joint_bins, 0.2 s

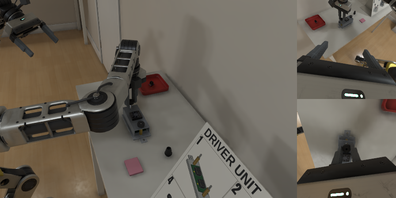R joints 96 38 -89 76 -86 96 -48, 533 -226 878, 0 0 -100, 100 -6 0, 24. L joints 73 43 -33 125 -82 84 6, 370 65 1049, 27 -73 -63, -95 -31 -5, 110. Torso joints 275. Camera 35 -808 1450, 57 56 -59, 71 -70 2

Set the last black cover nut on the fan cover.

127 127 128 128 127 127 107 0 128 128 128 128 128 128 128 255 128
